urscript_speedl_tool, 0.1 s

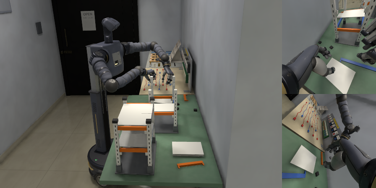R 76 681 2083, 51 84 18, 30 -36 88, 40, tips 14 20 124, 24 74 125, 7 74 125, -10 40 66, -21 39 60. L 186 714 2134, -32 93 -18, -60 -5 80, 40, tips 15 -19 125, 23 -74 125, 6 -74 125, -10 -40 66, -22 -39 60. Base. Camera 903, -1 36 93, 100 4 0

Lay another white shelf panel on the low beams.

speedl(in_tool([-0.036, -0.010, 0.060, 0.42, 0.15, 0.54]), a=5) # right
rq_move(149) # right
set_thumb([0.000, 0.000, 0.000]) # right
set_index([0.000, 0.000, 0.000]) # right
set_middle([0.000, 0.000, 0.000]) # right
set_ring([0.000, 0.000, 0.000]) # right
set_little([0.000, 0.000, 0.000]) # right
speedl(in_tool([-0.034, 0.010, 0.056, 0.26, 0.12, 0.63]), a=5) # left
rq_move(150) # left
set_thumb([0.000, 0.000, 0.000]) # left
set_index([0.000, 0.000, 0.000]) # left
set_middle([0.000, 0.000, 0.000]) # left
set_ring([0.000, 0.000, 0.000]) # left
set_little([0.000, 0.000, 0.000]) # left
set_base([0.000, 0.000, 0.00])
